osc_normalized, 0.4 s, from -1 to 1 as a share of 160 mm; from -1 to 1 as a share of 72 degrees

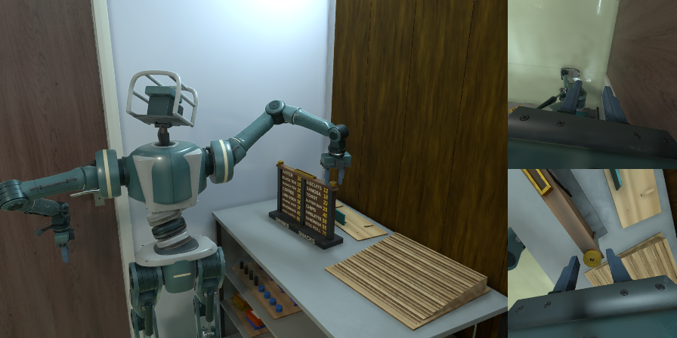R -113 -638 285, 13 -1 -99, -12 -99 0, 46. L 168 412 7, 1 1 -100, 100 -1 1, 36. Base. Camera -1613 217 918, 90 -31 -32, -33 -94 -1

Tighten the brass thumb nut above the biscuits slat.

[0.007, -0.002, -0.002, 0.011, 0.097, 0.070, 0.16, 0.000, 0.000, 0.000, 0.000, 0.000, 0.000, 0.34, 0.000, 0.000, 0.000]
